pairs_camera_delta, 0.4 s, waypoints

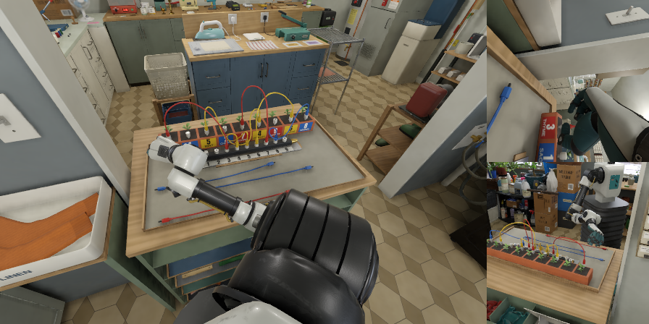R -275 -27 733, -15 -4 99, -95 -26 -16, 11, tips 18 28 106, 18 65 108, 6 43 74, -10 40 66, -22 39 60. Base. Head -62 45. Camera 645, 2 -70 -72

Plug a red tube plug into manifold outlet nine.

position x=+8 y=+50 z=-22 rotation rx=-20.4 ry=+1.5 rz=+17.0 grip=+1 thumb thumb_x=+0 thumb_y=+0 thumb_z=+0 index index_x=+0 index_y=+0 index_z=+0 middle middle_x=+0 middle_y=+0 middle_z=+0 ring ring_x=+0 ring_y=+0 ring_z=+0 little little_x=+0 little_y=+0 little_z=+0 | base forward=+0 left=+0 turn_left=+0.0 | head pan=+0.1 tilt=+0.0
